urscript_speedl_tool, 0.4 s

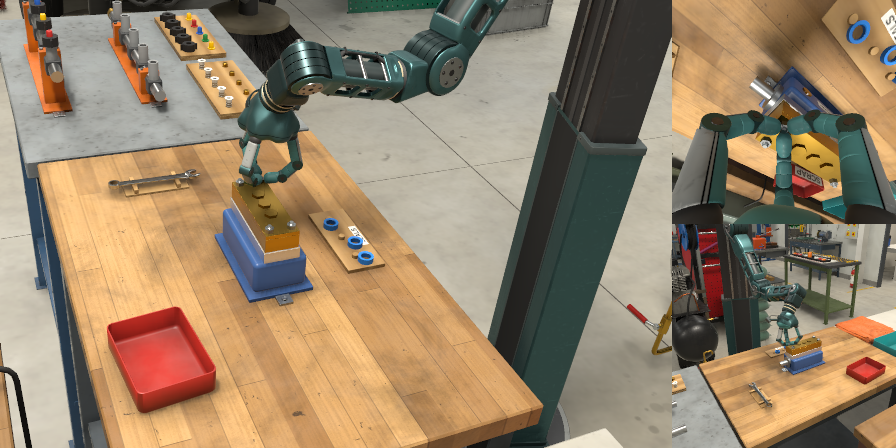R -68 690 1152, -10 99 -5, 57 2 -82, 9, tips 0 -13 136, 12 7 137, -10 6 136. Base. Camera 807, 5 55 83, 100 -9 0

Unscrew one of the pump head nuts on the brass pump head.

speedl(in_tool([0.000, 0.002, -0.001, -0.01, 0.01, -2.17]), a=5)
rq_move(255)
set_thumb([0.000, 0.000, 0.000])
set_index([0.000, 0.000, 0.000])
set_middle([0.000, 0.000, 0.000])
set_base([0.000, 0.000, 0.000])
